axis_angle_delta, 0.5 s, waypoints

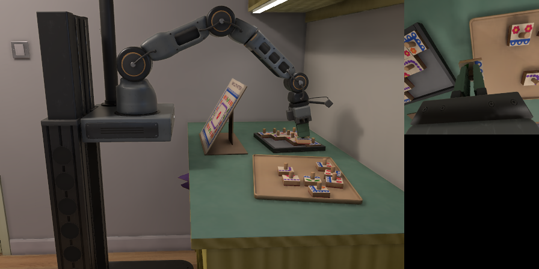R 655 17 102, 20 -3 -98, -9 -100 1, 11. Base. Camera 238 -1207 406, 4 97 -24, 100 -4 0

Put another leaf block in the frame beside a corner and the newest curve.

position: 3.5 11.5 -0.4; rotation: 0.05 -0.01 1.00 11.4; gripper: 0.0
base: 0.0 0.0 0.0
